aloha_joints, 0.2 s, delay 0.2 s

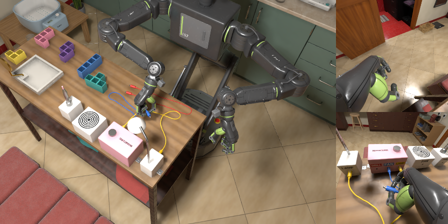R joints 87 22 -101 110 -138 79 -41, 497 9 88, 17 44 -88, 85 -52 -10, 2, tips 18 34 106, 18 57 109, 6 45 64, -10 43 57, -22 42 52. L joints 93 70 -95 117 -127 87 -39, 498 369 151, 44 -23 -87, -16 -97 17, 21, tips 17 -22 106, 17 -72 107, 7 -43 75, -10 -40 66, -22 -39 59. Torso joints 381. Base. Camera 1119 494 1277, -48 -29 -83, -55 83 3
[1.629, 1.227, -1.660, 2.047, -2.221, 1.526, -0.684, 0.21, 0.017, -0.022, 0.106, 0.017, -0.072, 0.107, 0.007, -0.043, 0.075, -0.010, -0.040, 0.066, -0.022, -0.039, 0.059, 1.517, 0.390, -1.757, 1.924, -2.407, 1.387, -0.723, 0.02, 0.018, 0.034, 0.106, 0.018, 0.057, 0.109, 0.006, 0.045, 0.064, -0.010, 0.043, 0.057, -0.022, 0.042, 0.052, 0.381, 0.000, 0.000, 0.000]

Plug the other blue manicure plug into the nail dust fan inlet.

[1.628, 1.227, -1.660, 2.046, -2.221, 1.525, -0.685, 0.22, 0.016, -0.021, 0.107, 0.017, -0.073, 0.107, 0.007, -0.043, 0.075, -0.010, -0.040, 0.065, -0.021, -0.039, 0.060, 1.499, 0.523, -1.700, 1.932, -2.310, 1.582, -0.483, 0.01, 0.019, 0.042, 0.103, 0.020, 0.047, 0.103, 0.006, 0.045, 0.063, -0.010, 0.043, 0.057, -0.022, 0.042, 0.051, 0.381, 0.000, 0.000, 0.000]
